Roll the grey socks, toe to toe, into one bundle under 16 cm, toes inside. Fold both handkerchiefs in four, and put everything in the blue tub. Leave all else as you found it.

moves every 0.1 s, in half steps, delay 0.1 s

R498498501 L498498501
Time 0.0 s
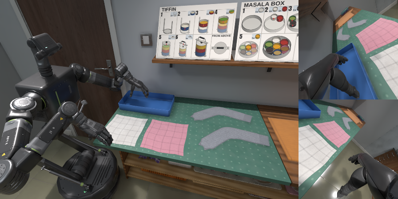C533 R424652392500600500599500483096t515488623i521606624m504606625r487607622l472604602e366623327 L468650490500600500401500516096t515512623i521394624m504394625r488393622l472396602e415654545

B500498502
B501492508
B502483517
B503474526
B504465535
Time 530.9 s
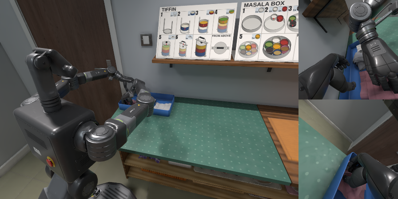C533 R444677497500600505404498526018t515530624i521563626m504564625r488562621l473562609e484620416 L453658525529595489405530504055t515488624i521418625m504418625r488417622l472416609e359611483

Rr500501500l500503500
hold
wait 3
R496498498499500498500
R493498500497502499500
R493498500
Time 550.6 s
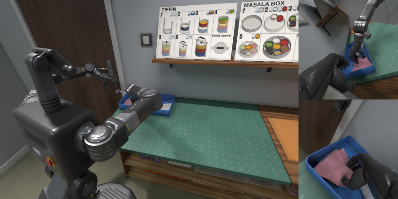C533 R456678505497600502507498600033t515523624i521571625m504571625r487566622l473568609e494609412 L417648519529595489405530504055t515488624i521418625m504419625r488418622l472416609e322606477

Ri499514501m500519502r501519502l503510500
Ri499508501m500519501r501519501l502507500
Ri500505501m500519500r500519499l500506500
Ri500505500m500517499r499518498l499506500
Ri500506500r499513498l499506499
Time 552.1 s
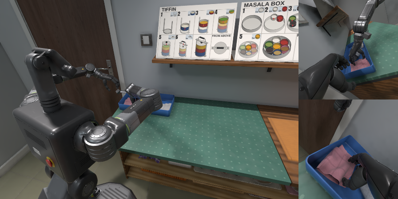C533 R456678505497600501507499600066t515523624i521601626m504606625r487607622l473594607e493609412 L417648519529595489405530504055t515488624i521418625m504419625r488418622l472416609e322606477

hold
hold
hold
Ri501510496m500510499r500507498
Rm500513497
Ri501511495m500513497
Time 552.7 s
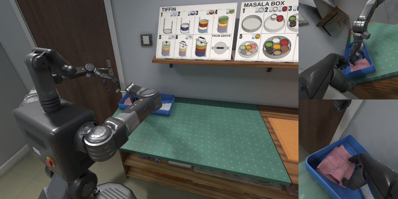C533 R456678505497600500507500600068t515523624i521605625m504606625r487607622l473595607e493610413 L417648519529595489405530504055t515488624i521418625m504419625r488418622l472416609e322606477

Rm500509497r500502499
Rm500505499
hold
hold
hold
hold
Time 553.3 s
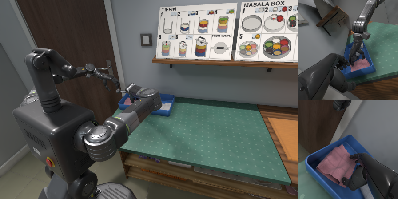C533 R456678505497600499507501600081t515523624i522616620m504623622r487614619l473595607e493610413 L417648519529595489405530504055t515488624i521418625m504419625r488418622l472416609e322606477

R501472497501498497500
R501440497e503462501
R499404498502498496500e505442497
R498394489502498496500e507436493
R497402463502498496500
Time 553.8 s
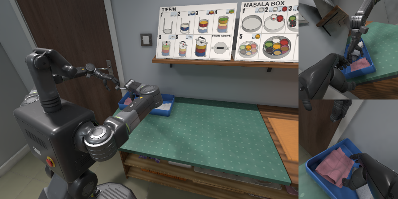C533 R456669505498600500506501600083t515522624i522616620m504623622r487614619l473595607e494603412 L417648519529595489405530504055t515488624i521418625m504419625r488418622l472416609e322606477

R501420432501496497500
R505446406
R504464394498496501500
R503476385498494501500e558472435
R502476384498494501500e555468430
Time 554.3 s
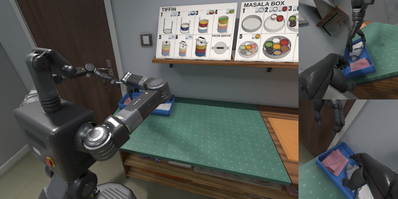C533 R457652489501600501504499600083t515522624i522616620m504623622r487614619l473595607e505591402 L417648519529595489405530504055t515488624i521418625m504419625r488418622l472416609e322606477

R503476385500494500500
R503478385498494501500
R503478388
R503478392497496499500
R502480405497496499500e528486441
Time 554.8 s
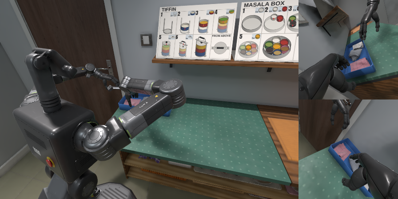C533 R457647462500600501499499600083t515522624i522616620m504623622r487614619l473595607e517586385 L417648519529595489405530504055t515488624i521418625m504419625r488418622l472416609e322606477

R501484418497496499500e522488447
R502488434498496501500e515488454
R502490448e512492463
R502494470e507496478
Re503500493
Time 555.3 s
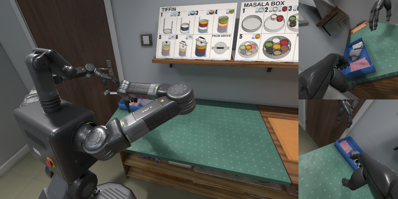C533 R458643444500600501496499600083t515522624i522616620m504623622r487614619l473595607e522583372 L417648519529595489405530504055t515488624i521418625m504419625r488418622l472416609e322606478

hold
hold
R501498497
hold
hold
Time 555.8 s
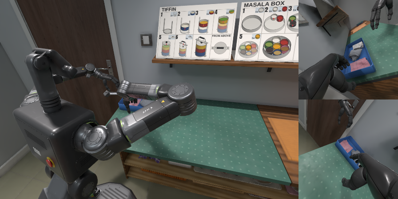C533 R458643442500600500496500600083t515522624i522616620m504623622r487614619l473595607e523583371 L417648519529595489405530504055t515488624i521418625m504419625r488418622l472416609e322606477

hold
hold
hold
hold
hold
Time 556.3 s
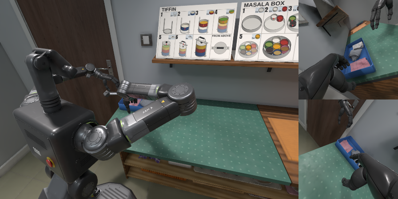C533 R458643442500600500496500600083t515522624i522616620m504623622r487614619l473595607e523583371 L417648519529595489405530504055t515488624i521418625m504419625r488418622l472416609e322606477

done
